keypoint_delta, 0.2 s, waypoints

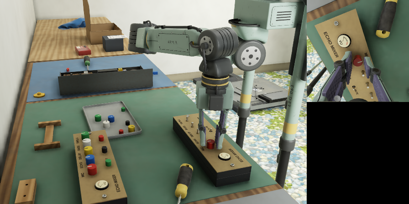R 145 412 710, 0 100 0, -100 0 6, 26. Base. Camera 487, 0 40 92, 100 1 0

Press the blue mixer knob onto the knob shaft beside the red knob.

R500500500507499499493499501 B500500500
